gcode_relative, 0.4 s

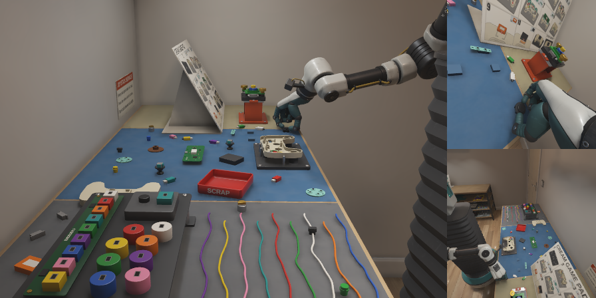R 343 -527 3, 0 0 -100, 49 -87 0, 12, tips 18 27 106, 18 65 108, 6 44 70, -10 40 62, -22 39 56. Base. Camera 730 753 372, -13 -94 -31, -99 14 0

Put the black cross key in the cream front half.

G91 G1 X0.4 Y-0.2 Z13.4 A0.0 B0.0 C0.0 S8.4
M100 (middle) 0.0 0.1 -1.7
M100 (ring) 0.0 1.0 -1.1
M100 (little) 0.7 1.0 -1.6
